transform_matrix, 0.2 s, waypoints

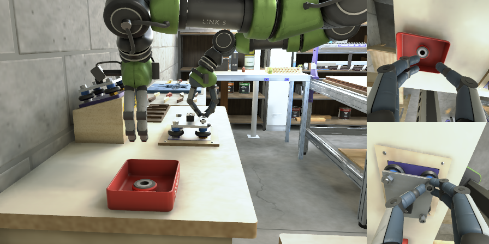R 580 -93 68, -1 0 -100, -85 -53 1, 6, tips 0 -12 144, 12 12 146, -12 11 146. L 562 366 125, 0 0 -100, 38 -93 0, 32, tips 0 25 145, 12 -25 146, -12 -25 147. Base. Camera 259 896 291, 36 -90 -24, -93 -37 0
right matrix: 0.532 -0.847 -0.009 0.580 -0.847 -0.532 0.000 -0.093 -0.005 0.008 -1.000 0.068; gripper: 0.006; thumb: 0.000 -0.012 0.144; index: 0.012 0.012 0.146; middle: -0.012 0.011 0.146
left matrix: 0.927 0.375 0.001 0.562 0.375 -0.927 -0.004 0.366 -0.001 0.004 -1.000 0.125; gripper: 0.032; thumb: 0.000 0.025 0.145; index: 0.012 -0.025 0.146; middle: -0.012 -0.025 0.147
base: 0.000 0.000 0.000

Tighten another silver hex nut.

right matrix: 0.396 -0.918 0.003 0.581 -0.918 -0.396 0.003 -0.093 -0.002 -0.005 -1.000 0.069; gripper: 0.000; thumb: 0.000 0.001 0.139; index: 0.012 0.003 0.143; middle: -0.012 0.001 0.142
left matrix: 0.927 0.374 0.002 0.562 0.374 -0.927 0.000 0.366 0.002 0.001 -1.000 0.125; middle: -0.012 -0.026 0.146
